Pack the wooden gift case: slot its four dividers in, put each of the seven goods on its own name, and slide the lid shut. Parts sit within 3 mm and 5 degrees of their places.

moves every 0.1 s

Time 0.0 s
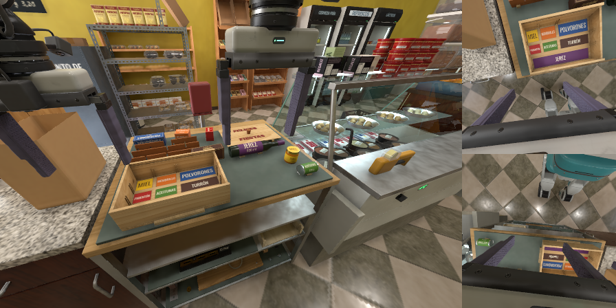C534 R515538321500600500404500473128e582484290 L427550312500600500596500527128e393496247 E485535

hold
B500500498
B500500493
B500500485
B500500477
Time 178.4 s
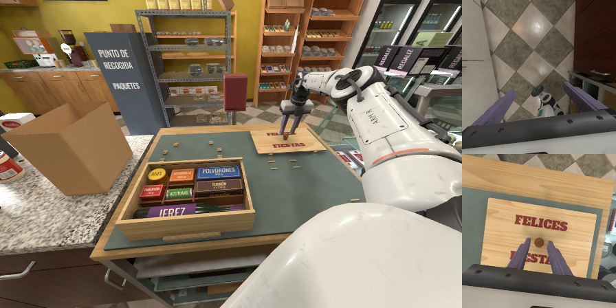C537 R572600424499598517600500509045e570524338 L388596182500600500482500598128e422552119 E460538

R500513499e487496503
R500512500e490498501
R501509500e496500501
Re501499500
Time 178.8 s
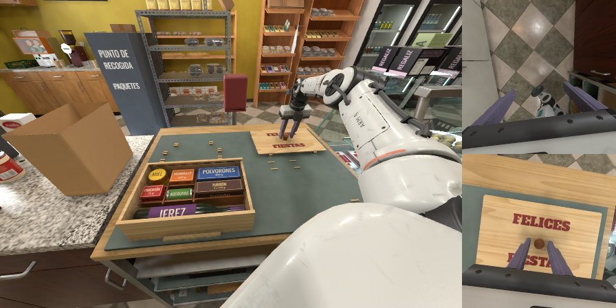C537 R572606424499598518600500510045e566524338 L388597182500600500482500598128e422552119 E460538

hold
hold
hold
R500501499
R500503499501500501460
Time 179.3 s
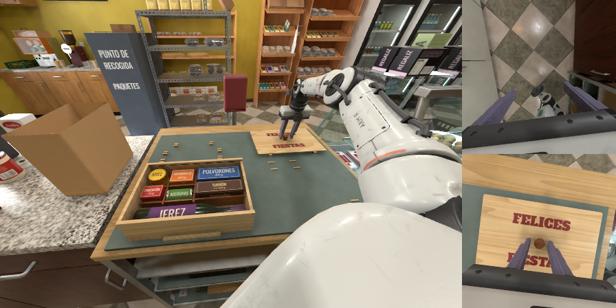C537 R572606423499598517600500510045e566524338 L388597182500600500482500598128e422552119 E460538

R500503500501501501460
R500502500500501500460
R500501500500500500467
hold
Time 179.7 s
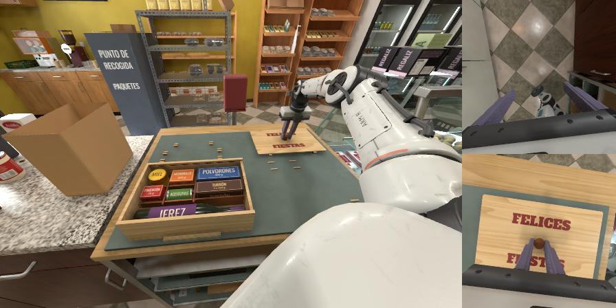C537 R572607423498598518600500509027e567523338 L388597182500600500482500598128e422552119 E460538

hold
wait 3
R500486500
R500471498
R498462490501500500500
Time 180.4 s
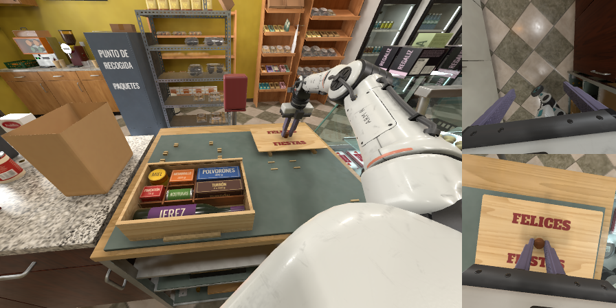C537 R572601423498598518600501509027e568520337 L388596182500600500482500598128e422552118 E460538

R498461479
R497469469
R495484460
R494494453
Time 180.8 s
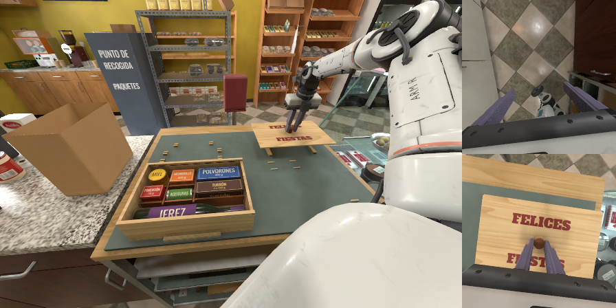C537 R571590410498598520600500509027e576499326 L388597182500600500482500598128e422552119 E460538

R494497447
R494498443e514469462
R493499442e519477462
R493500443e524484462
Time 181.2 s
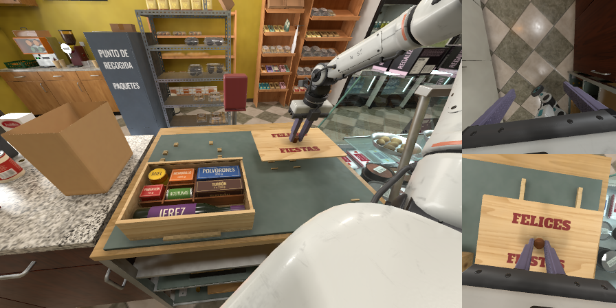C537 R568588387498598520600500509027e584485309 L388596182500600500482500598128e422552119 E460538

R493499444e526489463
R493500444e526494462
R492499444e525497462
R492500444e525501462
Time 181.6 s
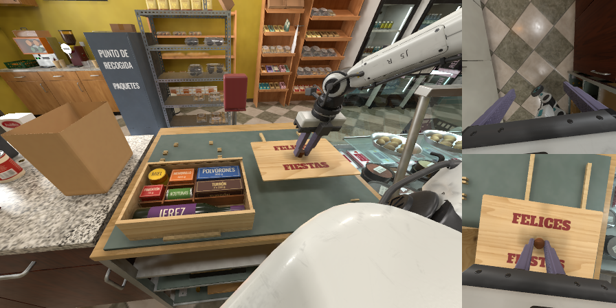C537 R566588365498598520600500509027e595481292 L388596182500600500482500598128e422552119 E460538

R493499445e525505461
R495500449e523509464
R496499460e519510472
R497499474e513509482
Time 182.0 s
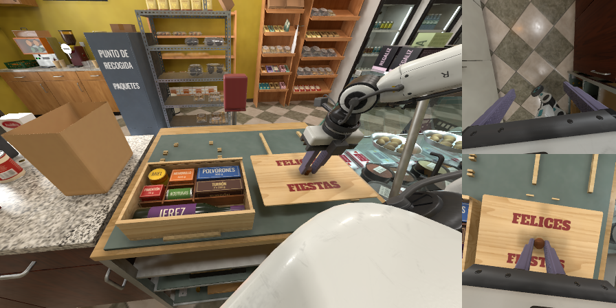C537 R563588341498598520600501509027e604484277 L388596182500600500482500598128e422552119 E460538

R498500489e506505492
Re501502499
R500499500
hold
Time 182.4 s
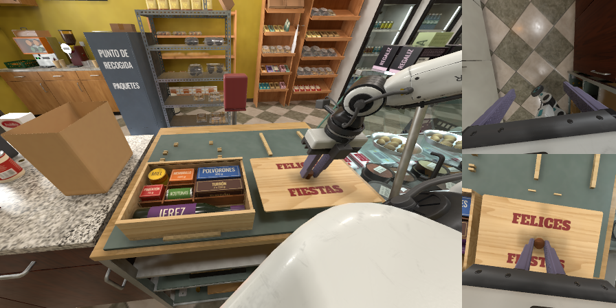C537 R562588338498598519600500509027e606485275 L388596182500600500482500598128e422552119 E460538

hold
hold
hold
R495500500e502502505
R490500500e503505509
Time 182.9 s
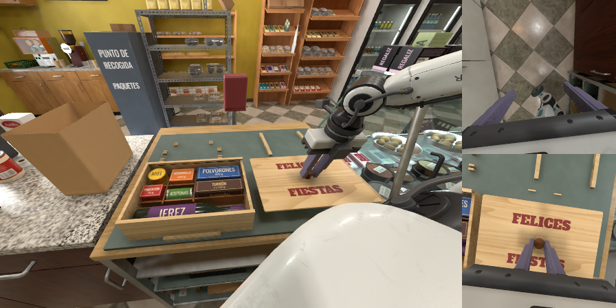C537 R562588338498598519600500509027e606485275 L388596182500600500482500598128e422552119 E460538

R487500500e503506511
R488500500e504507510
R489500500e504508509
R491500500e504508508
